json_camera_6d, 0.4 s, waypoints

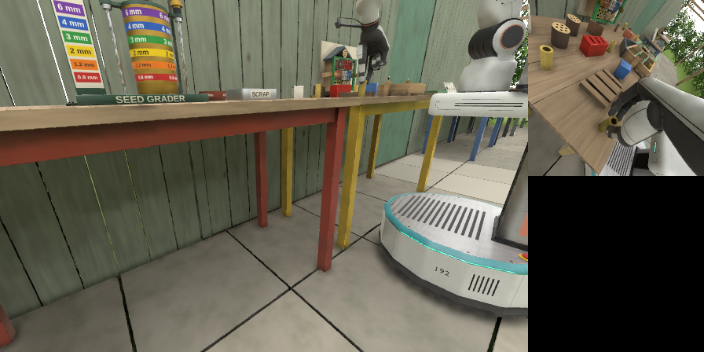R 444 -431 980, 2 94 34, 61 -28 74, 20, tips 21 45 177, 34 86 178, 9 86 178, -14 57 93, -30 56 84. Base. Camera 807, -2 -94 -33
{"arm": {"position": [0.444, -0.431, 0.980], "rotation": [-0.792, -0.189, 0.581, 0.611, -0.278, 0.742], "gripper": 0.020, "thumb": [0.021, 0.045, 0.177], "index": [0.034, 0.086, 0.178], "middle": [0.009, 0.086, 0.178], "ring": [-0.014, 0.057, 0.093], "little": [-0.030, 0.056, 0.084]}, "base": [0.000, 0.000, 0.000]}

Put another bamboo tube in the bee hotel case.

{"arm": {"position": [0.446, -0.468, 0.974], "rotation": [-0.797, -0.187, 0.574, 0.604, -0.279, 0.747], "gripper": 0.003, "thumb": [0.023, 0.066, 0.170], "index": [0.032, 0.076, 0.174], "middle": [0.008, 0.075, 0.173], "ring": [-0.014, 0.057, 0.086], "little": [-0.029, 0.057, 0.078]}, "base": [0.000, -0.001, 0.000]}
